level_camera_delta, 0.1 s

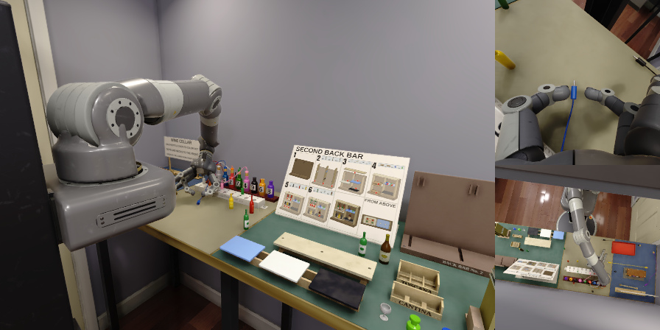R -201 374 968, -8 70 -71, -99 -15 -4, 24, tips 0 -25 158, 30 125 157, 0 22 160, -30 123 158. Base. Camera 1275, 0 25 97, 100 -1 0

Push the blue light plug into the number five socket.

R500507499499500500501t500500500i500500500m500500500r500502498 B500500500
